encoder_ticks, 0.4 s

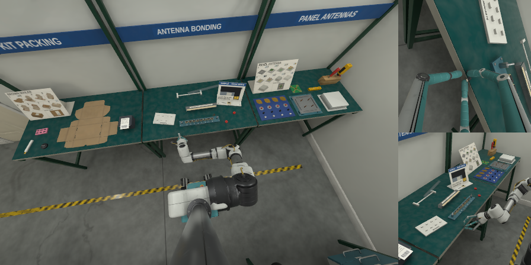R joints 39 18 -94 98 -7 -74 148, 542 91 1, 69 11 -71, 49 -80 35, 14, tips 0 -13 199, 12 6 199, -12 7 200. Torso joints 458. Base. Camera 38 -14 1161, 41 -6 -91, -16 -99 0
2491,2252,976,3160,1964,1207,3737,14,0,-13,199,12,6,199,-12,7,200,458,0,0,2048

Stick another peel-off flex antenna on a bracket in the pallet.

2518,2237,1015,3170,2106,1174,3671,14,0,-14,199,12,7,199,-12,6,200,458,0,0,2048
